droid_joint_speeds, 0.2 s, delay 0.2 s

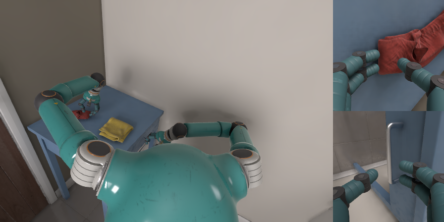R joints 87 49 -73 127 46 -62 44, 424 34 780, 30 49 -82, 43 70 57, 30, tips 0 -24 146, 12 23 146, -12 23 147. L joints 101 70 -77 74 -101 90 115, 608 416 837, 1 30 -95, 4 95 30, 26, tips 0 22 146, 12 -21 147, -12 -21 147. Torso joints 387. Base. Camera -222 123 1530, 78 -16 -60, -8 -98 16

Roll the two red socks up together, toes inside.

[0.00, -0.01, 0.00, -0.02, 0.01, 0.00, -0.01, 0.76, 0.000, 0.000, 0.000, 0.000, 0.000, 0.000, 0.000, 0.000, 0.000, -0.05, -0.01, 0.01, -0.06, 0.03, -0.06, -0.05, 0.83, 0.000, -0.016, -0.005, 0.000, 0.015, -0.005, 0.000, 0.016, -0.005, 0.000, 0.000, 0.000, 0.00]
